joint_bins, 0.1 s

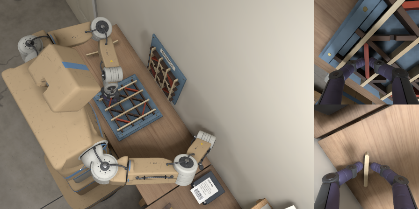R joints 86 37 -118 65 -61 9 -32, 448 -395 884, 0 0 -100, -89 45 0, 13, tips 0 -15 146, 0 15 146. L joints 86 0 -115 110 -68 -11 -28, 253 84 896, -2 1 -100, 69 -72 -2, 2, tips 0 10 145, 0 -8 146. Torso joints 601. Base. Camera -19 -474 2444, 28 25 -93, 83 -55 10

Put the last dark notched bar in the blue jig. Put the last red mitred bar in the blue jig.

128 128 128 128 128 128 128 12 128 128 128 128 128 128 128 128 128 128 128 128 128 6 128 131 128 128 125 128 128 128 128 128
